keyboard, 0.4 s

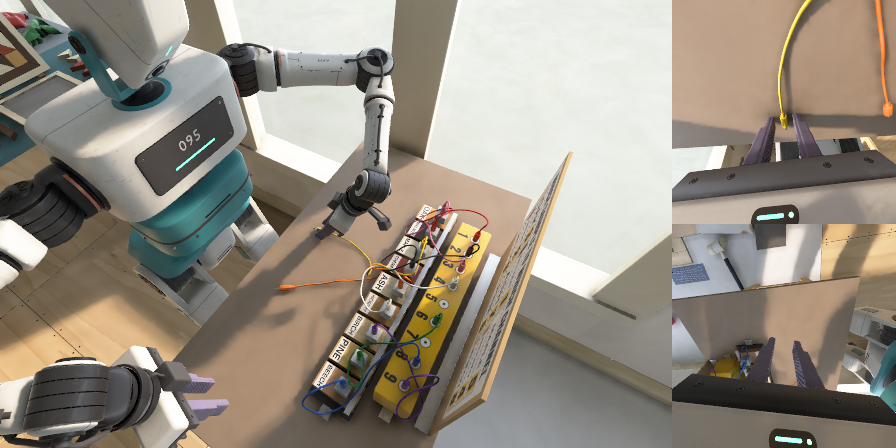R -229 617 114, 19 96 18, -68 0 74, 33. L -66 771 557, -46 86 21, -41 0 -91, 34. Base. Camera 788, -3 80 60, 100 4 0

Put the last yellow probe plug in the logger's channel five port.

L> x34
